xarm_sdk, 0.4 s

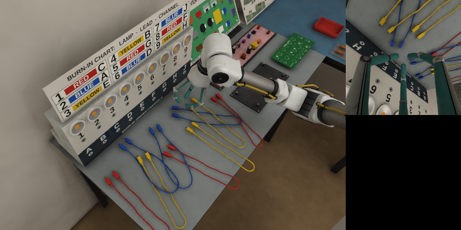R 590 -291 143, 30 7 -95, -23 97 0, 25, tips 0 -19 199, 16 10 200, -16 10 200. Base. Camera 265 264 957, 32 -48 -82, -82 -57 1
arm.set_servo_cartesian([590.3, -291.0, 143.5, 180.0, 17.8, -166.9])
arm.set_gripper_position(121)
arm.move_thumb(0.0, -19.0, 199.4)
arm.move_index(16.2, 9.6, 199.8)
arm.move_middle(-16.2, 9.5, 199.8)
base.move(0.0, 0.0, 0.0)

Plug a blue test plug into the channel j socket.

arm.set_servo_cartesian([589.0, -288.6, 135.5, 180.1, 18.0, -167.5])
arm.set_gripper_position(123)
arm.move_thumb(0.0, -18.5, 199.9)
arm.move_index(16.5, 9.6, 199.9)
arm.move_middle(-16.5, 9.7, 199.9)
base.move(-0.1, -0.2, 0.0)
